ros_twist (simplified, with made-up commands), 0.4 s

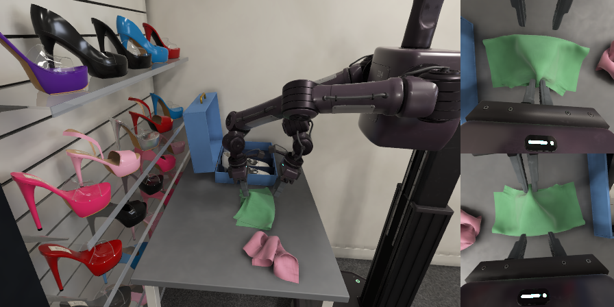R 400 15 86, 34 2 -94, 6 -100 0, 44. L 515 28 70, -26 -2 -97, -6 100 0, 9. Base. Camera 436 890 629, 15 -90 -42, -98 -18 2

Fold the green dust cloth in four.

right_twist: {linear: {x: 0.000, y: 0.000, z: 0.000}, angular: {x: 0.00, y: 0.00, z: 0.00}}
right_gripper: {position: 0.044}
left_twist: {linear: {x: -0.008, y: 0.000, z: -0.054}, angular: {x: 0.00, y: 0.00, z: 0.00}}
left_gripper: {position: 0.004}
cmd_vel: {linear: {x: 0.000, y: 0.000}, angular: {z: 0.000}}
